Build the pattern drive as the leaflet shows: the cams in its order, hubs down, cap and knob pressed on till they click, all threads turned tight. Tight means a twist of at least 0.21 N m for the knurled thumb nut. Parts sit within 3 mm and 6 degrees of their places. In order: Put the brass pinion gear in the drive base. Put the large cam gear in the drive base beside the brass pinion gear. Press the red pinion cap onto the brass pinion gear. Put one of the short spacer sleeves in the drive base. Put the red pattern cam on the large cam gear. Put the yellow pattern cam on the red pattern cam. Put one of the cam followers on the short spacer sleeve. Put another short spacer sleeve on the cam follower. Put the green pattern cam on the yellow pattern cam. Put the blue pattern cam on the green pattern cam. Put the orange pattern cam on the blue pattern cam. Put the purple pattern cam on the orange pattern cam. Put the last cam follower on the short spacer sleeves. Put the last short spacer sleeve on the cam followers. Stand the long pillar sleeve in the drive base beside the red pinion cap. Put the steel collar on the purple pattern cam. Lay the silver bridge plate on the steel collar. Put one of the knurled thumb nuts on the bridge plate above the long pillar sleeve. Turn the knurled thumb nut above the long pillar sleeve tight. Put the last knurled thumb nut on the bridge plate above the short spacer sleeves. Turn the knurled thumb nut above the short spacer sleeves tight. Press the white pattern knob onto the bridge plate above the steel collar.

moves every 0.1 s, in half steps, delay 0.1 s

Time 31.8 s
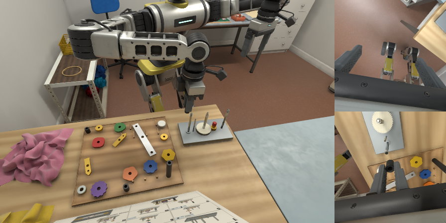C544 R526605357499600500517500401017e454550360 L595584421500600500416500446110e633544481

R513514505
hold
hold
hold
hold
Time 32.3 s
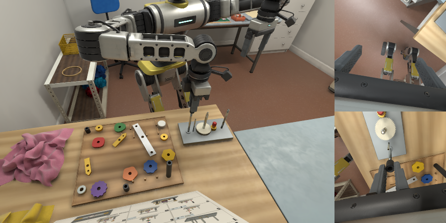C544 R528607358500600500516500401017e456550360 L595584421500600500416500446110e633544481

R500504500
R500508500
R500512500
R498514501
hold
